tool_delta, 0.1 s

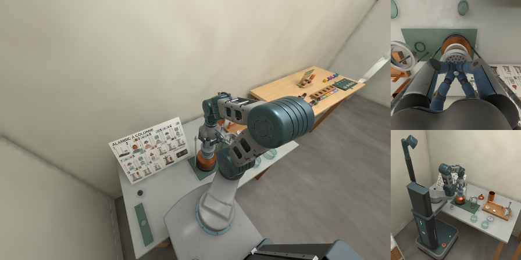R 73 600 433, 0 100 0, -97 0 25, 5, tips 0 -12 156, 13 0 157, 0 12 157, -11 0 157. Base. Camera 837, 0 75 67, 100 0 0

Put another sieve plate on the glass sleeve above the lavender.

R499501501500500500495t500527480i460500465m500460465r541500464
